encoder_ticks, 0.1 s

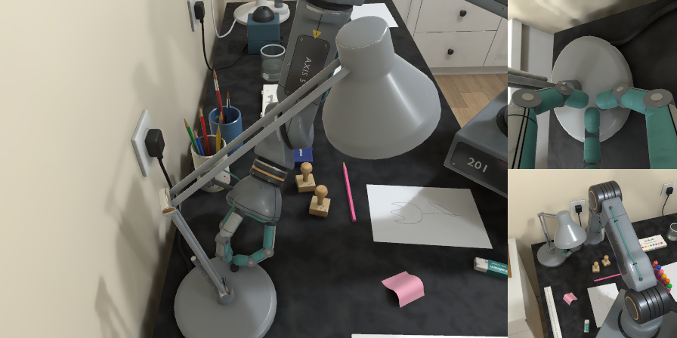R joints 39 58 109 107 46 3, 594 -257 44, 72 13 -68, -67 -13 -73, 10, tips 0 -13 133, 11 7 133, -12 6 133. Torso joints 514. Camera 801 68 624, -47 -55 -69, -73 68 -5
2496,2710,3292,3268,2575,2077,10,0,-13,133,11,7,133,-12,6,133,514

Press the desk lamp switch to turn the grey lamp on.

2490,2718,3286,3271,2577,2081,1,0,-8,133,7,4,133,-7,4,133,514
